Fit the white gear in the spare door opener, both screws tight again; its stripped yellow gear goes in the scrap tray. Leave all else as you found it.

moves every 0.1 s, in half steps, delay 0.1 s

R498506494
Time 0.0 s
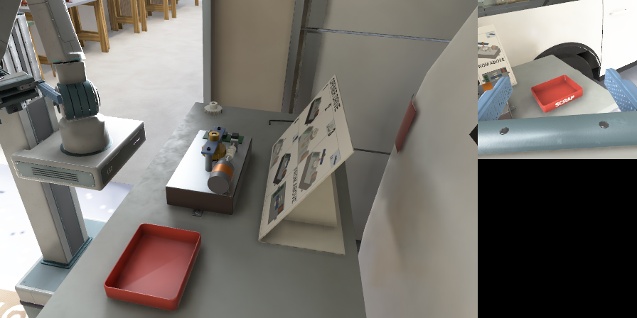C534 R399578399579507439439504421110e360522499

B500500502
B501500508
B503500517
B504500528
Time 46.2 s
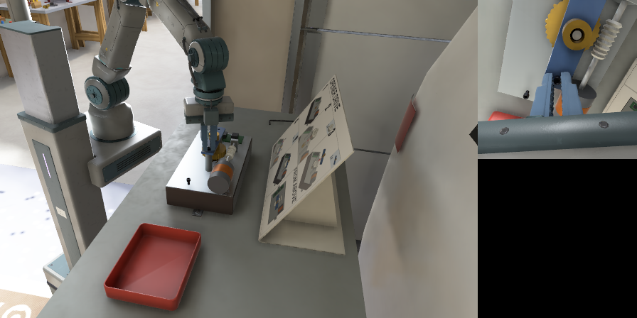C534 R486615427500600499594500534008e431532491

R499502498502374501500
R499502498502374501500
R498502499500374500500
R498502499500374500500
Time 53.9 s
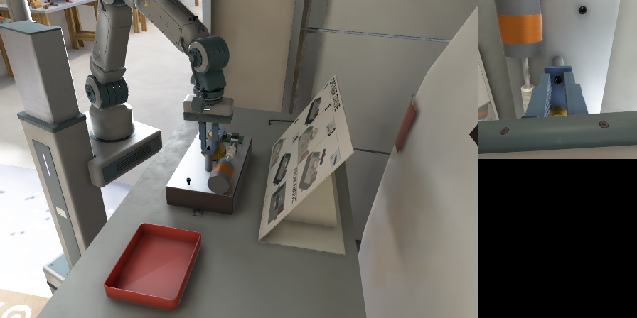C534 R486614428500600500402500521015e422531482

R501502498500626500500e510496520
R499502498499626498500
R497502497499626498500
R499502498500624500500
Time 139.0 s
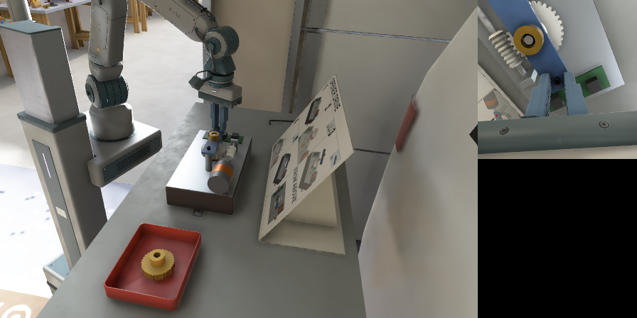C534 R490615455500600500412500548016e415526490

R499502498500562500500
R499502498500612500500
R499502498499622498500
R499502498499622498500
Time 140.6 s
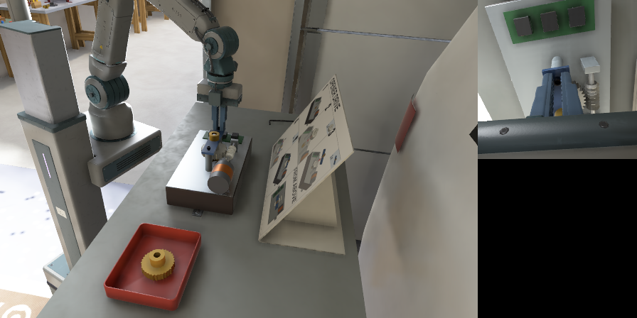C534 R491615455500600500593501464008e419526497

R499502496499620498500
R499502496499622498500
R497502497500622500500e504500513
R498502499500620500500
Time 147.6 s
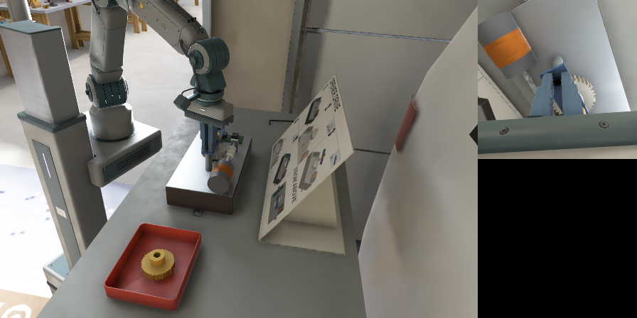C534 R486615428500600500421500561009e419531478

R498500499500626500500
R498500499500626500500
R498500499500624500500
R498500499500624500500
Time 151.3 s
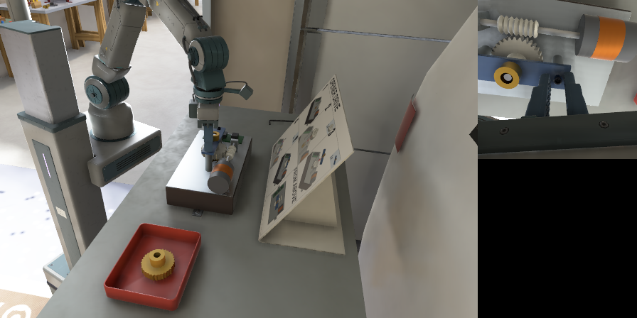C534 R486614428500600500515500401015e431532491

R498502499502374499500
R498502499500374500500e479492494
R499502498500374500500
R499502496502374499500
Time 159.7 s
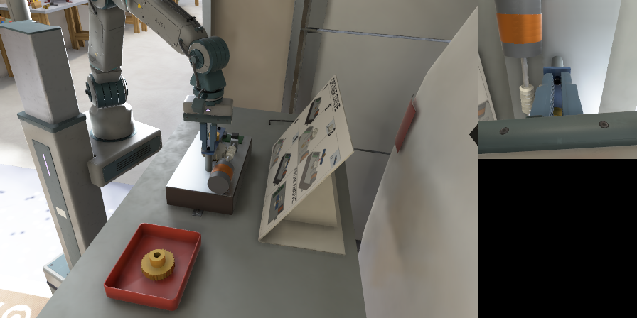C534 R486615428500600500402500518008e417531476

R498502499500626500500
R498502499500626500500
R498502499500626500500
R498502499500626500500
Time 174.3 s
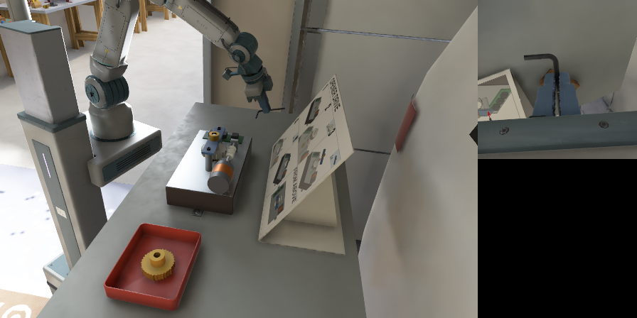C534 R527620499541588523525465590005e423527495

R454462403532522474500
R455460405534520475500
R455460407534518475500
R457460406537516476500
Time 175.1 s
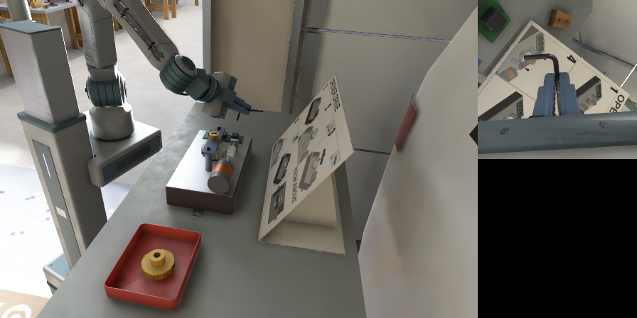C534 R509602460576551541525420554005e404527480

R454470401541510477500
R452476402541508477500e490528445
R450480402541508477500e504530451
R453486406539506478500e518532455
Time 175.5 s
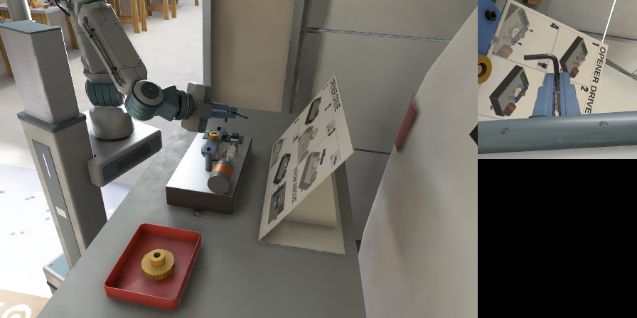C534 R500595440585526546514405527005e399533466

R457494413536504481500e520534456
R468512434525500486500e523530464
R480534460516500491500e519524473
R493548483
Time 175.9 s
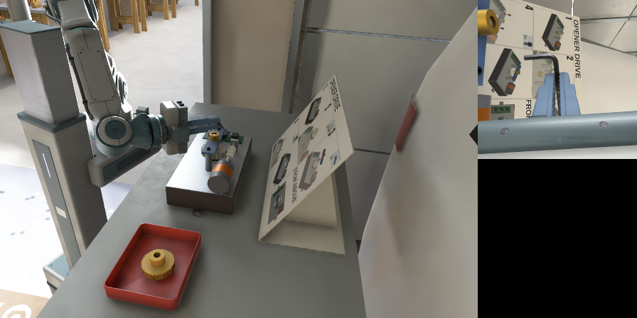C534 R491594423588503548502400503005e402541454

R496550495
R499536498
hold
hold
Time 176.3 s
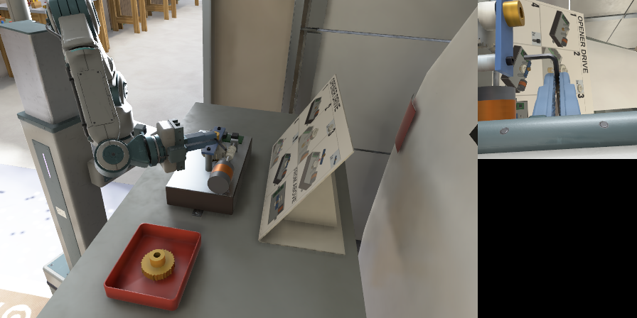C534 R490602421588500547500400500005e404546449

hold
R499506496
R498510494
R498510494
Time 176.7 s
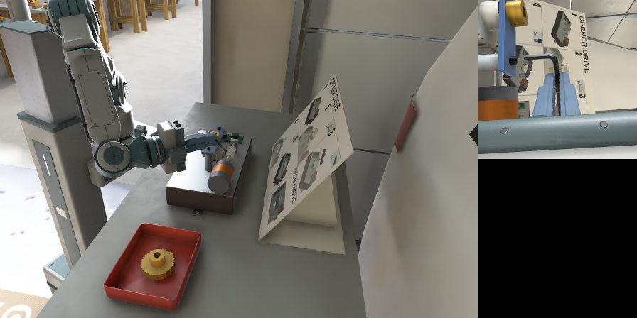C534 R490603421588500547501400500005e404547449

R498508494
R499506496
hold
hold
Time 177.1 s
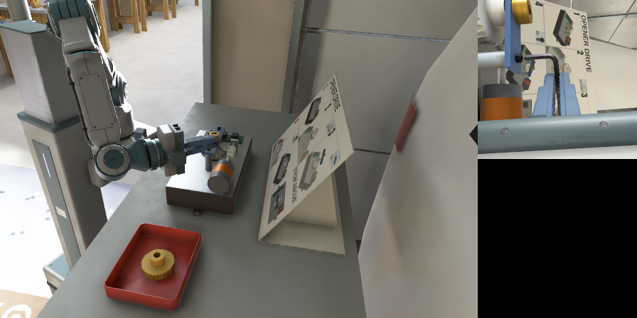C534 R490604420588500547500400500005e404548448

hold
R499502498
R499504498
hold
R499506498
R499508498
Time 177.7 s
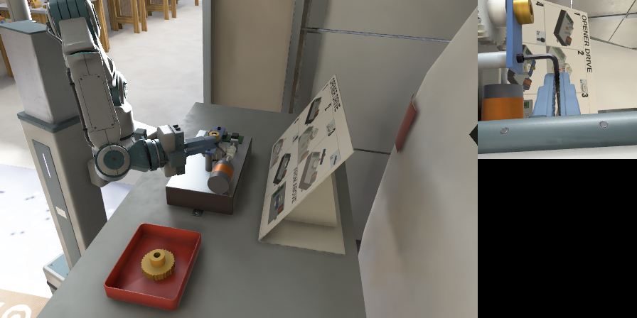C534 R490605420588500547500400500005e404548448

R499510498
hold
hold
hold
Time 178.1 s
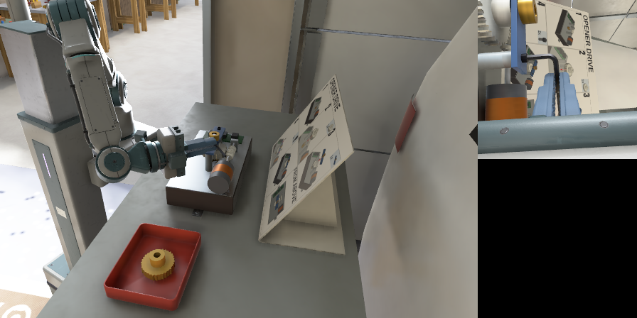C534 R490606420588500547500400500005e404548447

R499502498500500500515
hold
hold
R499502496
R499502496497500505500
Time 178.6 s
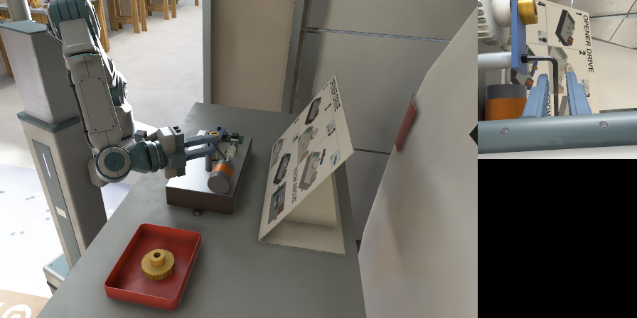C534 R490606421588500547501400500020e404548447

R499504496494500514500
R501504498487500527506
R503506497482498539500
R503506495478498546503
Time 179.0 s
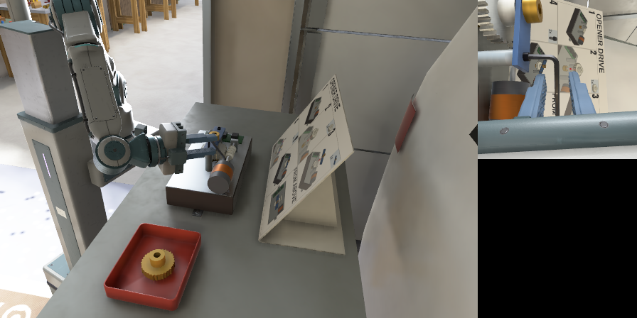C534 R490606420587515547514401506026e405545450

R502506493478500551500
R502504493476500551500
R500506494476498551500
R500508494476498551500
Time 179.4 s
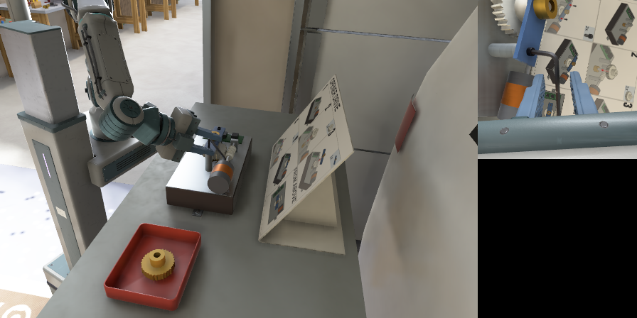C534 R491607420574552542547415522029e410538461

R500508494478498551500
R500506494478498551500
R500508494476498551500
R500506494476496551496
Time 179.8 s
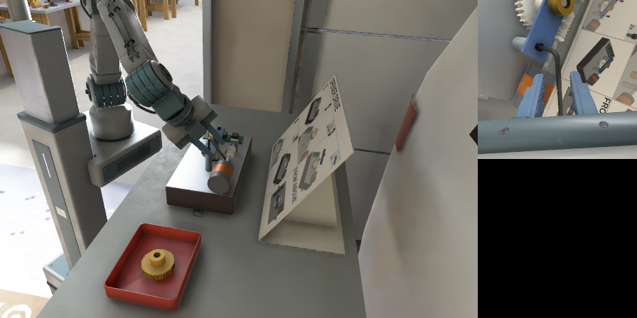C534 R491609419549581532573442536029e416535468

R500506494476496551500
R497508490478496551495
R498506492477496549500
R498504494481498541500
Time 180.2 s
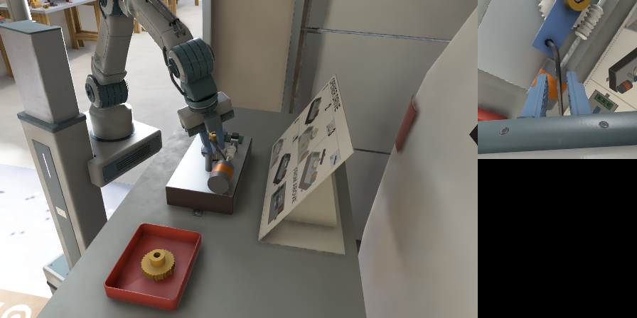C534 R491610418516597517587478545021e425536473

R499504496486498531500
R496504495491498519500
hold
hold
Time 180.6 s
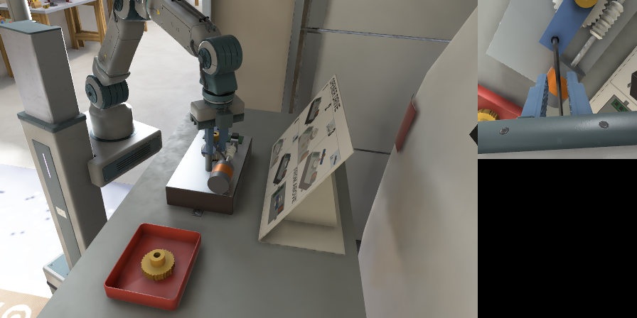C534 R491610418496600508588500548021e433539475

hold
hold
R501504498500500500491
R502504499500500500479
hold
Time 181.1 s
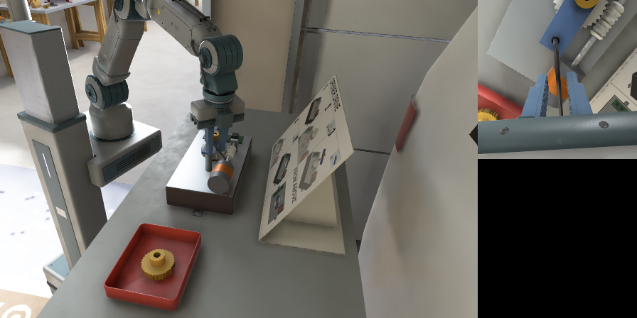C534 R491610418496600507588500548018e433539475

hold
hold
R499502498500502500500
R495502497498512499500
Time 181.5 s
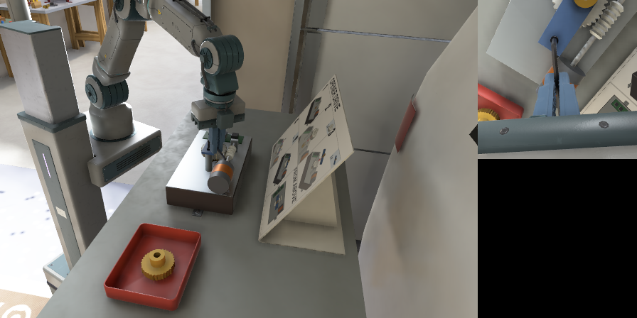C534 R491610418496600507588500547004e433539476

R491500497495522497500
R486500496493536498500
R482500495493548498500
R478500496493554498500e486480529
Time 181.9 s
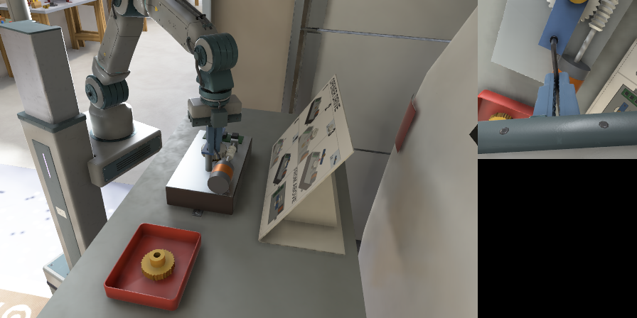C534 R489610417499600503595500530004e432537478

R479500498494556500500e486480529
R479502500498556501500
R480502502500556500500
R478502504502556499500
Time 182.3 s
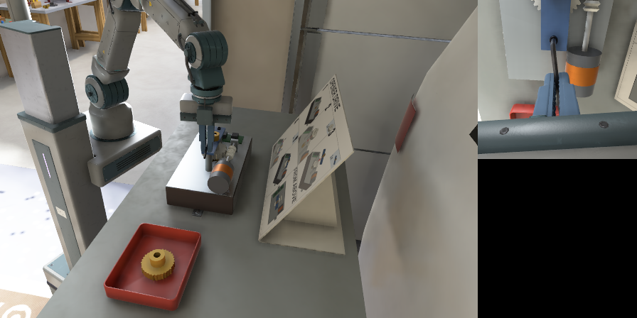C534 R485609417500600500600500492004e429534481

R479502506500556500500
R479502508502558501500
R480502510502558501500
R483502511502558499500
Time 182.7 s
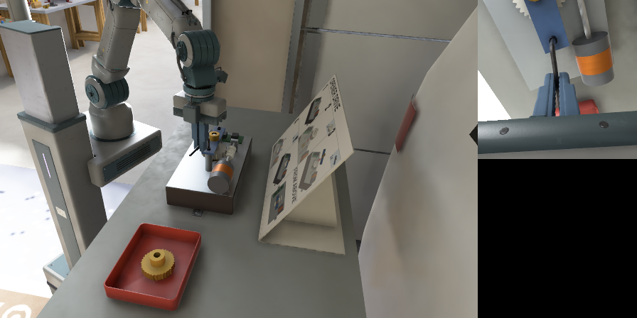C534 R481609418500600499589500454004e428532484

R483502513502556499500
R482502516502556499500
R482502518502558501500
R485502521502558501500
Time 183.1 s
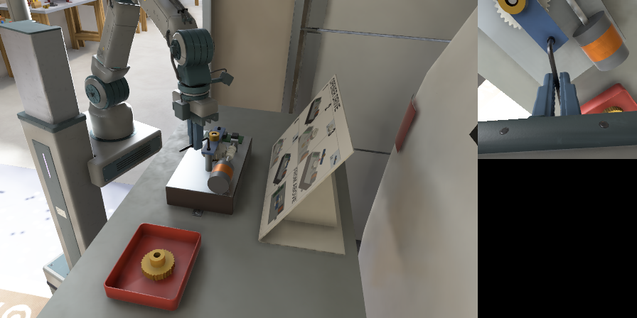C534 R478609420501600499565499424006e427531488

R486502523502558501500
R488504524504558499500
R489502526504558499500
R492502528504558501500
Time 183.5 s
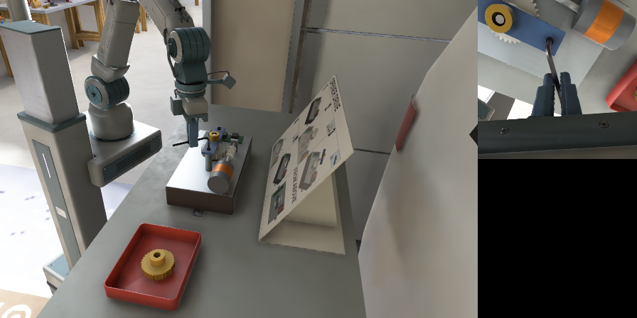C534 R476609423501600499531498405007e426529491

R494502529504556501500e488490524
R497504530504556501500
R499504532504558501500
R504502534504558501500
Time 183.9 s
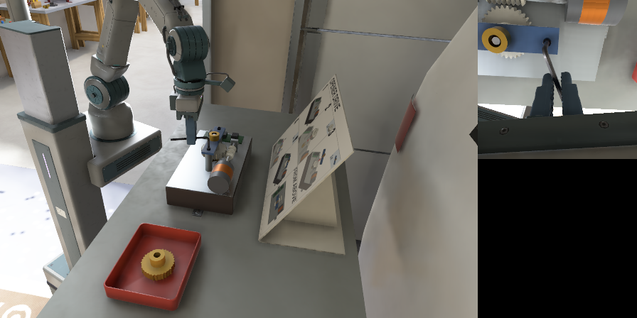C534 R475609426500600498493498400009e425528494

R506504534504554499500
R507504529504534499500
hold
R506504519506504500500
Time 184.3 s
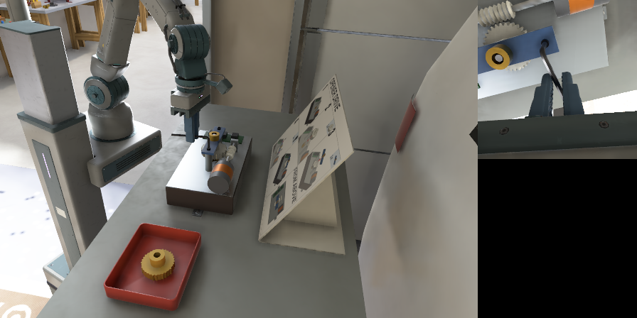C534 R476609428500600497464497407010e425528497

hold
hold
R505504517506496500500
R504504513506488500500
R503502510506478498500
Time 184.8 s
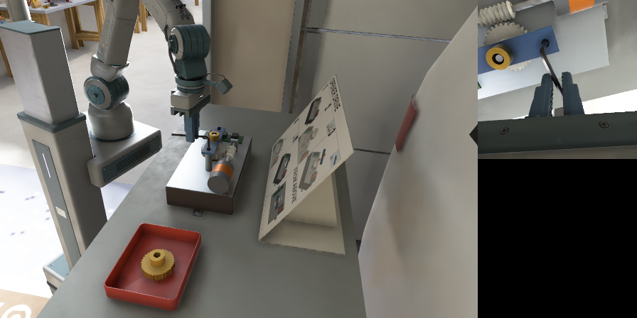C534 R476609429500600498465498406010e425528497

R502502506504472499500
R502504499504468499500
R503504497504468501500
R502504491502468501500
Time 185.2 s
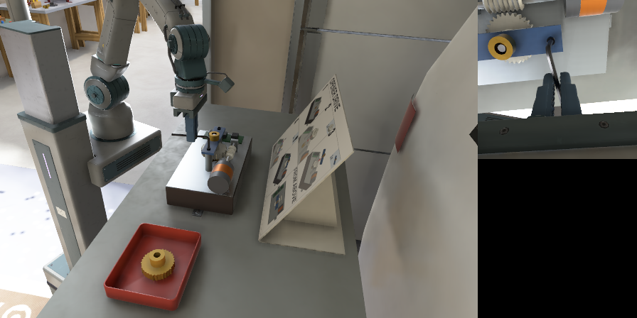C534 R475609428500600499484499401006e425528496

R501504489502470499500
R502502491502480499500
hold
R501498496
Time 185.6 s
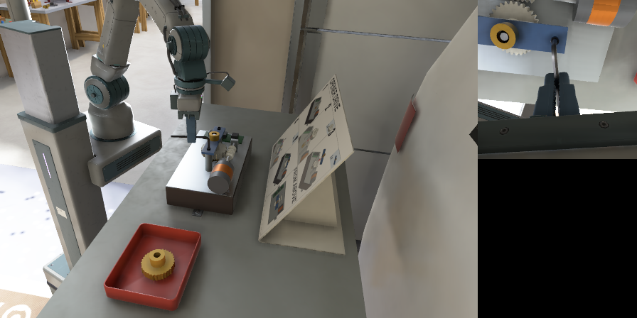C534 R475609427500600500504500400004e425528494

R501494496
R501488496
R499486498
hold
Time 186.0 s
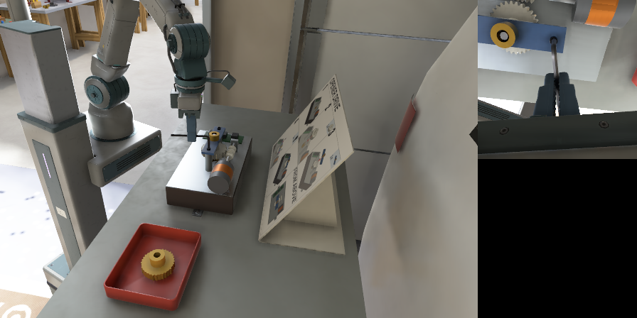C534 R476608427500600500504500400004e425528494

R499498498
R501502498
hold
R499502498
